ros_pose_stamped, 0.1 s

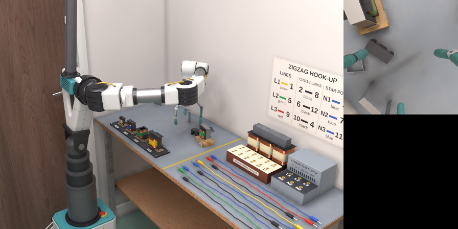R 587 -151 885, 0 0 -100, -55 84 0, 139, tips 0 -75 200, 66 38 200, -66 38 200. Base. Camera -622 -1761 1837, 51 75 -42, 82 -57 0
pose: {position: {x: 0.5874, y: -0.1514, z: 0.8853}, orientation: {x: 0.285, y: -0.959, z: -0.002, w: 0.001}}
gripper: {position: 0.1389}
thumb: {thumb_x: 0.0000, thumb_y: -0.0750, thumb_z: 0.1996}
index: {index_x: 0.0660, index_y: 0.0382, index_z: 0.2000}
middle: {middle_x: -0.0660, middle_y: 0.0382, middle_z: 0.1997}
base: {forward: 0.0000, left: 0.0000, turn_left: 0.000}

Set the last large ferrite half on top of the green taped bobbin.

pose: {position: {x: 0.6062, y: -0.1732, z: 0.8618}, orientation: {x: 0.239, y: -0.971, z: 0.001, w: -0.002}}
gripper: {position: 0.1386}
thumb: {thumb_x: 0.0000, thumb_y: -0.0746, thumb_z: 0.1996}
index: {index_x: 0.0657, index_y: 0.0382, index_z: 0.2000}
middle: {middle_x: -0.0657, middle_y: 0.0381, middle_z: 0.1997}
